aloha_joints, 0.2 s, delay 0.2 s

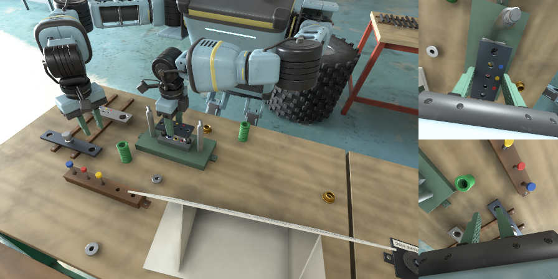R joints 122 46 -95 90 94 -89 -23, 557 -279 132, 0 0 -100, 92 -38 0, 30. L joints 125 0 -100 90 99 -80 -1, 429 -81 103, 0 0 -100, -100 0 0, 52. Torso joints 406. Base. Camera 931 205 617, -67 -22 -71, -35 94 4
[2.185, -0.003, -1.751, 1.576, 1.720, -1.391, -0.018, 0.47, 2.137, 0.805, -1.652, 1.578, 1.637, -1.562, -0.407, 0.27, 0.406, 0.000, 0.000, 0.000]

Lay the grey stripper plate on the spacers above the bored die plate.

[2.175, -0.003, -1.766, 1.579, 1.709, -1.377, -0.018, 0.38, 2.136, 0.805, -1.652, 1.578, 1.637, -1.561, -0.408, 0.27, 0.406, 0.000, 0.000, 0.000]
